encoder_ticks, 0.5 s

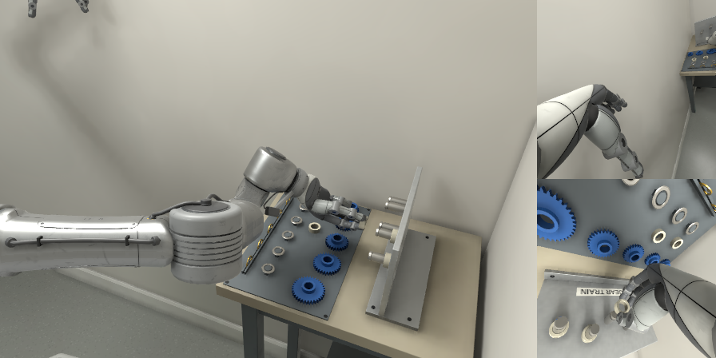R joints 80 49 -96 90 30 -73 -27, 819 -312 116, 59 -80 -7, 42 39 -82, 21, tips 16 32 134, 26 70 136, 6 68 135, -11 47 60. L joints 34 100 29 127 110 -105 51, 396 405 450, 0 0 -100, -100 0 0, 104, tips 9 10 133, 25 -112 135, 6 -113 135, -11 -113 131. Torso joints 678. Base. Camera 280 -862 758, 40 71 -58, 87 -49 0
2962,2603,954,3071,2394,1220,1743,21,16,32,134,26,70,136,6,68,135,-11,47,60,2434,3183,2374,3495,3302,852,2632,104,9,10,133,25,-112,135,6,-113,135,-11,-113,131,678,0,0,2048

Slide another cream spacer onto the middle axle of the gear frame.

2956,2597,938,3058,2349,1209,1751,6,16,48,129,24,60,133,6,60,132,-11,46,61,2434,3182,2374,3495,3302,851,2632,104,9,10,133,25,-112,135,6,-113,135,-11,-113,131,678,0,0,2048
